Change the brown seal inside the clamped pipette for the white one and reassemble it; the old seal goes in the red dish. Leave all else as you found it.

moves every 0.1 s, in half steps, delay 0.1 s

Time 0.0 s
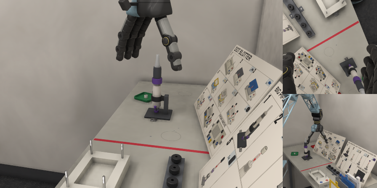C520 R504539425500600500431500573152t500408676i530590678m500590678r470590678e421403380

hold
Ri500503499r500503499
Ri500513494r500513494
Ri500520490r500520490
Ri500527483r500527483
Ri500521485r500521485
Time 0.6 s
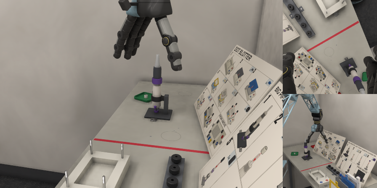C520 R504539425500600500431500573152t500407676i530610668m500590678r470610668e421403380

Ri500513489r500513489
Ri500507494r500507494
hold
hold
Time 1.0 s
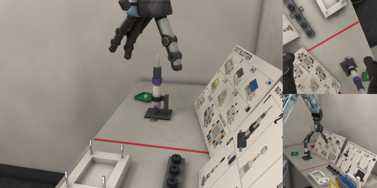C520 R504539425500600500431500573152t500407676i530625657m500590678r470625657e421403380

R496494487500510500500t500504500m500497500
R489484469500524500500t500507500m500493500
R481472446500534500500t500510500m500490500
R474466430500538500500t500510499m500490499
R470468418500538500500t500509499m500490499
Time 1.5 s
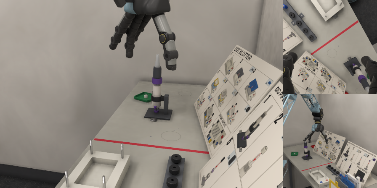C520 R501535415500600500448500585138t500418676i530625657m500579678r470625657e414398377

R470470412500538500500t500508500m500490500
R470474409499538501500t500507500m500490500
R468478408499538501500t500506500m500489500
R467484409499536501500t500507500m500489500
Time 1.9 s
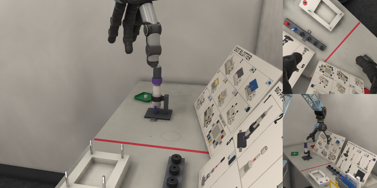C520 R495530400500600500469500595119t500426676i530625657m500568678r470625657e403392373

R467486406500536500500t500507500m500489500
R467490406500538500500t500508499m500489500
R467494406499538501500t500509499m500489500
R467496406499538501500t500509500m500489500
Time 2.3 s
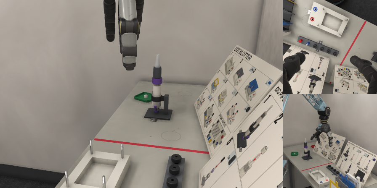C520 R488527381501600500496500600097t500434676i530625657m500554678r470625657e395388369

R470496406499538501500t500509500m500489500
R467498406499538501500t500509500m500488500
R467500406499538501500t500509500m500495500
R467500409500538500500t500509500m500495500
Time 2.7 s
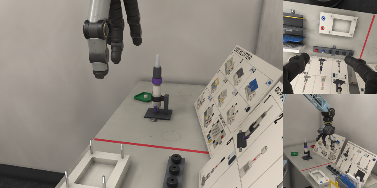C520 R482527362500600500522500597073t500444676i530625657m500541678r470625657e389387366

R470500412500536500500t500510500m500496500
R475500423499536501500t500511500
R481500440499538501500t500502500m500499500
R486500463499528501500t500507499i500497503m500487497r500497503
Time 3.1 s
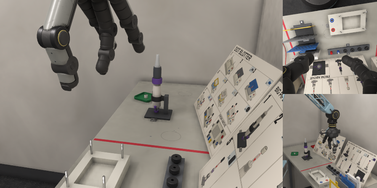C520 R476527345500600500547500588059t500455676i530625657m500537678r470625657e387386364

R492500483500514500500t500502500i500500501m500499500r500500501
R497500497t500505500m500502501
Rt500504500
hold
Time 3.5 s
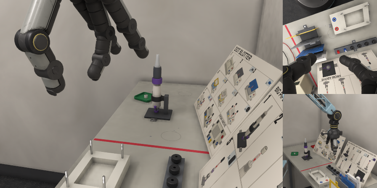C520 R475527342500600500555500583053t500459676i530624658m500535678r470624658e386386363

Rt500502500i500501499r500501499 B500500501
B500500506
B501500516
B501500528
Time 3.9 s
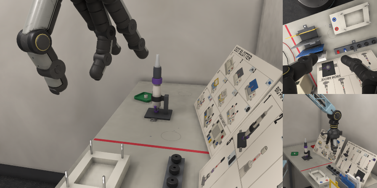C520 R475527344500600500554500584052t500461676i530623658m500536678r470623658e386386364

R500500503i500502498r500502498 B502500539
R500500503 B502500548
R500500503 B503500557
B503500565
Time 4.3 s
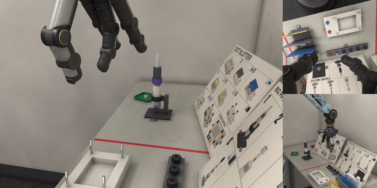C520 R477527360500600500545500589051t500461676i530623659m500536678r470623659e387386371

B503500571
B503500576
B504500579
R499500501 B504500581
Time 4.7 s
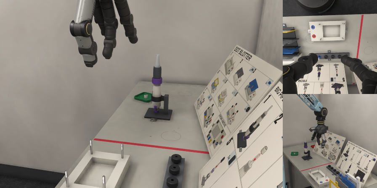C520 R476527389500600500526500597051t500461676i530623659m500536678r470623659e385386383

R500500503 B504500580
B503500578
B503500575
B503500570
